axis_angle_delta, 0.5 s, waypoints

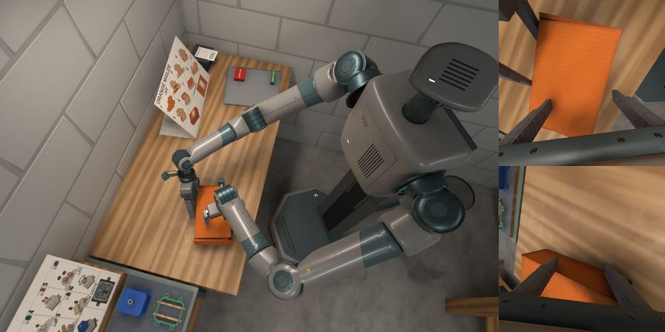R 691 -131 52, 4 47 -88, -24 -85 -47, 99. L 580 -40 99, 8 -2 -100, -99 -8 -8, 128. Base. Camera 614 304 1329, -15 -40 -90, -96 28 4

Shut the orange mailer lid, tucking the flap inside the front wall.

right position: 0.0 -0.1 0.0; rotation: -0.51 -0.84 -0.15 0.4
left position: -0.3 -0.2 -1.4; rotation: 0.22 0.97 -0.14 4.9
base: 0.0 0.0 0.0
